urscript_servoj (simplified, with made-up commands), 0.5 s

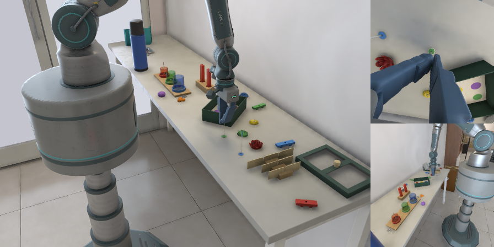R joints 10 52 116 0 11 -16, 485 -76 69, 0 0 -100, -10 100 0, 1. Torso joints 377. Base. Camera 35 -1042 685, 25 82 -51, 95 -32 -4
servoj([0.1659, 0.9091, 2.0319, 0.0079, 0.1965, -0.2720])
rq_move(252)
set_torso([0.377])
set_base([0.000, 0.000, 0.0000])

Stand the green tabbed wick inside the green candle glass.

servoj([0.1670, 0.8555, 2.0532, 0.0068, 0.2283, -0.2722])
rq_move(255)
set_base([0.000, 0.000, 0.0001])
